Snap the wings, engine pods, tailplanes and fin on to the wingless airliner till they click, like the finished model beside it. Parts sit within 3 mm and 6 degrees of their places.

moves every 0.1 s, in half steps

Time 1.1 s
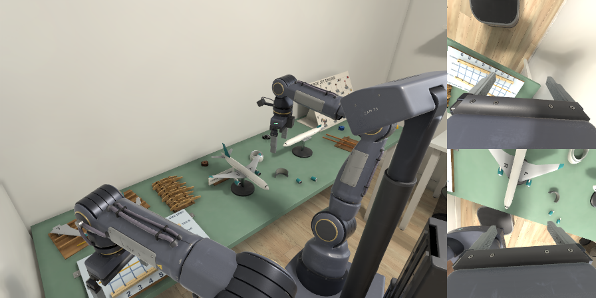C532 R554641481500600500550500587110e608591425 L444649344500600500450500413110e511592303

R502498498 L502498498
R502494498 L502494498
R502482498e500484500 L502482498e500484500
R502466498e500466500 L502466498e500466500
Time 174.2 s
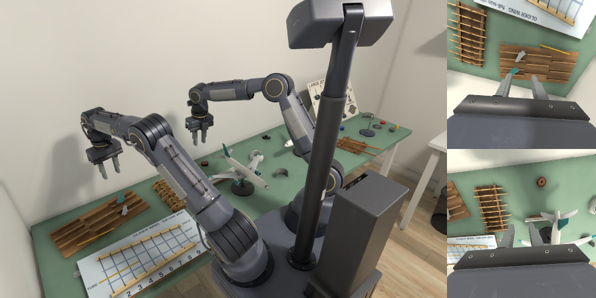C532 R474657513493600505581503558030e549583478 L395660462501600500432501427041e454589412

hold
hold
hold
hold
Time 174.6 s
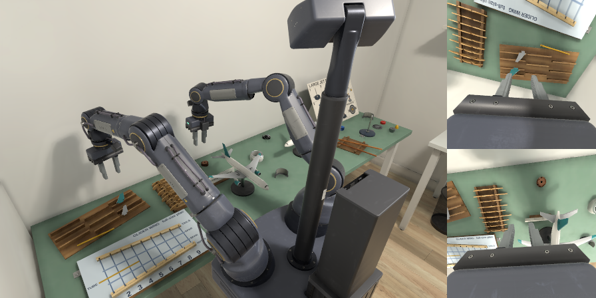C532 R474657513493600505581503558030e549583478 L395660462501600500432501427041e454589412

hold
L504512498
L504532498
L506558499500502500500
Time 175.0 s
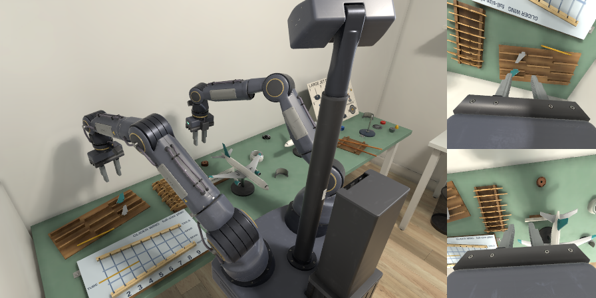C532 R475657513493600505581503558030e549583478 L395665462501600500432501427041e454589412

L506582501
L508604501500504502500
L508616501500504502500
L508612499500504502500
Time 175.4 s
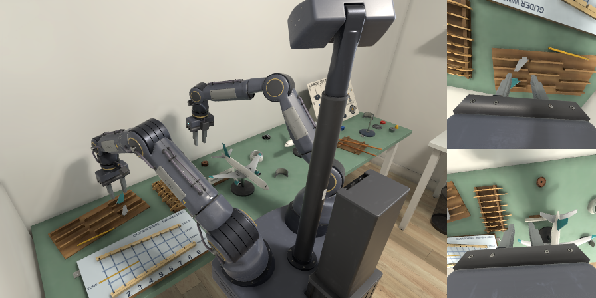C532 R475657513493600505581503558030e549583478 L396688462500600500430500429041e451595415

L508594499
L508566499502502500500
L504542500
L502518500
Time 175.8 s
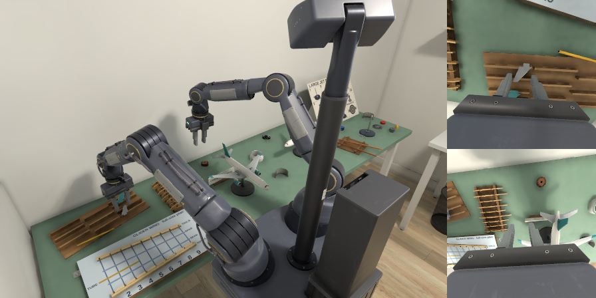C532 R474657513493600505581503558030e549583478 L397701462500600500429500430041e448601418

L502504500
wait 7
L500498496
hold
hold
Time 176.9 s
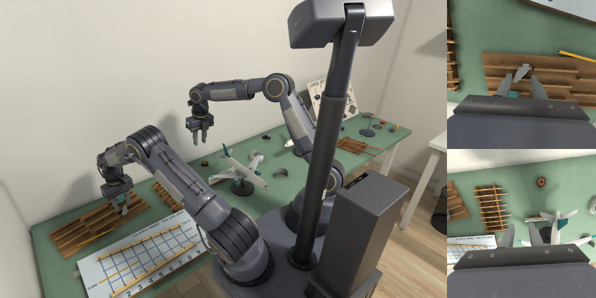C532 R474657513493600505581503558030e549583478 L397701462500600500429500430041e447601418

hold
L502498500500500500497
L502500500
L504504498
L504508498498502502500
L502510498
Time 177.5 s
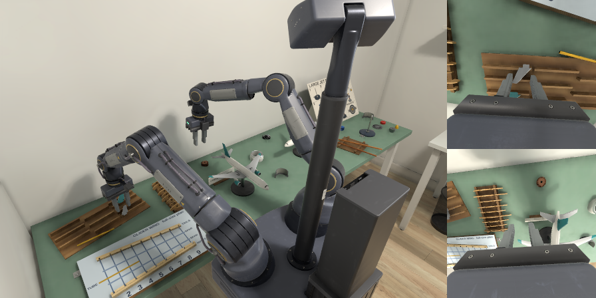C532 R474657513493600505581503558030e549583478 L397702462500600500429500430038e447601418

L502510500
L502510498
L504508498
L502508500
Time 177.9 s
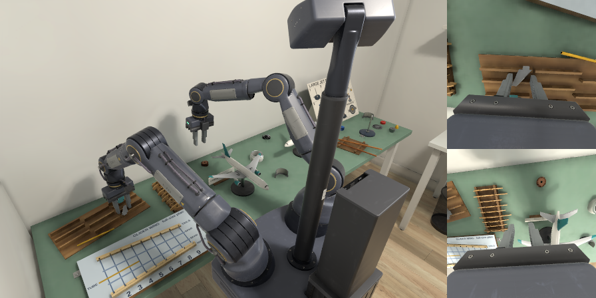C532 R474657513493600505581503558030e549583478 L397705462500600499428499430038e447603419

L502508500
L502508500
L502506498
L502504498
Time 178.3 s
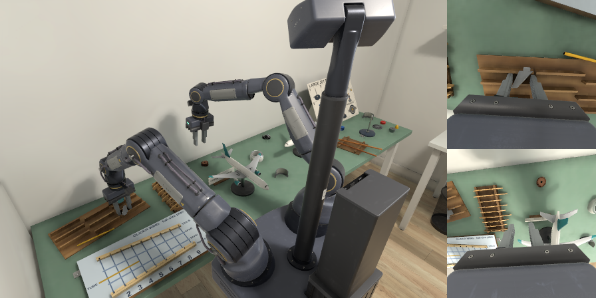C532 R474657513493600505581503558030e549583478 L397707462500600499428499430038e447604419

hold
hold
hold
L502496498500500500478
hold
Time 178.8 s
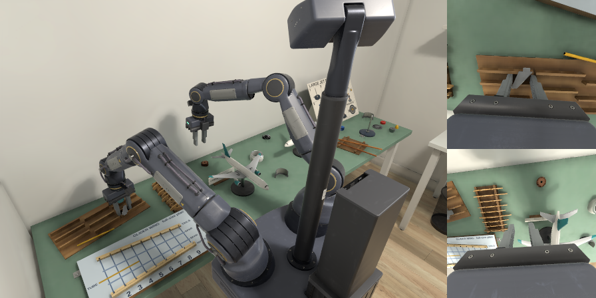C532 R474657513493600505581503558030e549583478 L397707462500600499428499430038e447604419

L502498500
hold
hold
hold
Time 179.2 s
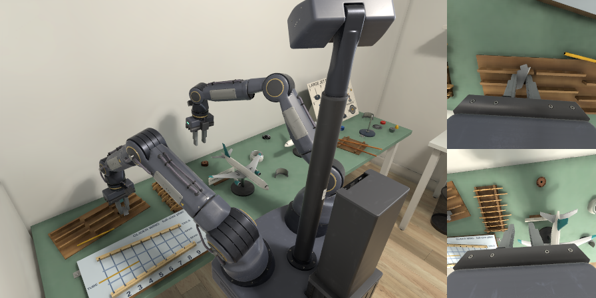C532 R474657513493600505581503558030e549583478 L397707462500600499428499430019e447604419

R502496498498498504493 L502494498
R501490494495496508500 L502486498500500500496
R501482492490490517500 L504474500
R499472488485484529500 L504462500502500498500
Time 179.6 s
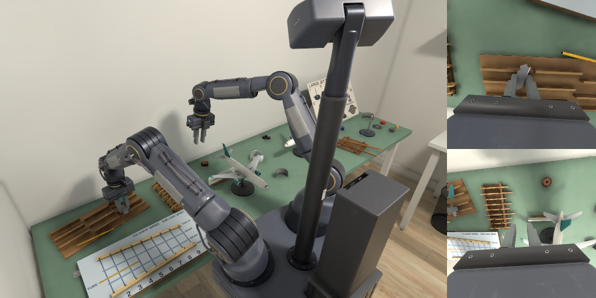C532 R474655512484599499577513562023e552582479 L397704462500600499428500430019e447603419

R500464484480478538500 L512444503507500495500
R498458478475474546500 L525428507513502489500
R501458474473474548500 L541418512522506480500
R505460470471474547500 L556408520531508471500
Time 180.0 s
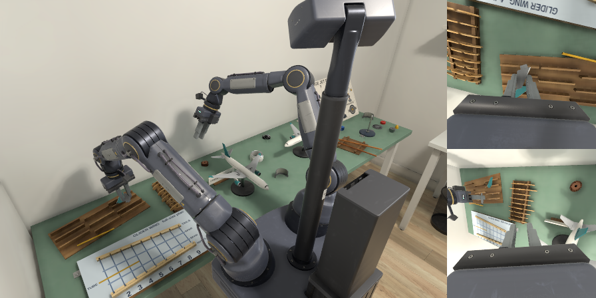C532 R474647507456587477555547569023e567580486 L404689464511599511428516433019e448595411

R507464467469474547500 L570402523538510466500
R510470463465474547500 L578394526542510462500
R514474461465474547500 L582394526546510460500
R516474459467476547500 L582396526548510459500
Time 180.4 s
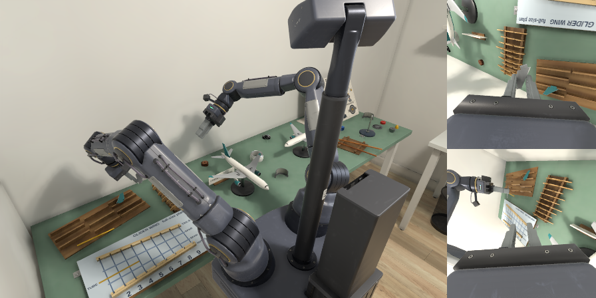C532 R476641499438559449521576561023e579585494 L420667470538584539433554449019e448587397

R516472463469480547500 L586406527548510461500
R513476469474484542500 L590422527548510463500
R512482477479488532500 L598436530550510465500
R510486483486492523500 L602450528552510465500
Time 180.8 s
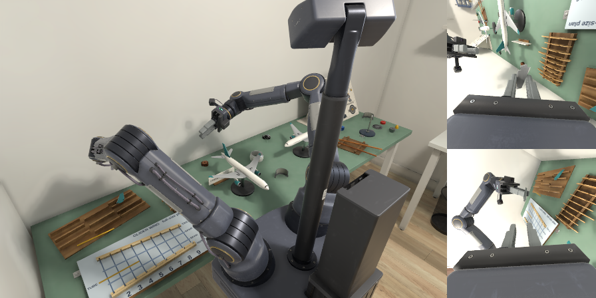C532 R478636494431531434493588548023e587594502 L439651476560554560448583478019e448585386

R505492488493496513500 L604460528554508467500
R503496494497498506500 L606464527554506467500e479520488
L602466526552504467500
L602466526552502467500
